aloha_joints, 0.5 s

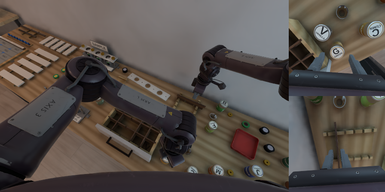R joints 84 34 -115 60 -63 9 60, 581 -298 104, 0 0 -100, -87 50 0, 19. L joints 80 -12 -114 97 -69 -12 131, 257 -103 104, 0 0 -100, -92 -38 0, 66. Torso joints 867. Base. Head 0 55. Camera 129 -3 747, 57 0 -82, 0 -100 0
[1.404, -0.210, -1.992, 1.690, -1.207, -0.207, 2.292, 0.60, 1.475, 0.588, -2.007, 1.049, -1.094, 0.165, 1.040, 0.17, 0.867, 0.000, 0.000, 0.000, -0.003, 0.958]

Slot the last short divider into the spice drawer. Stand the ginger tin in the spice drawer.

[1.339, -0.228, -2.056, 1.613, -1.150, -0.243, 2.240, 0.60, 1.353, 0.512, -2.016, 0.898, -1.006, 0.175, 1.003, 0.17, 0.867, 0.000, 0.000, 0.000, -0.004, 0.956]
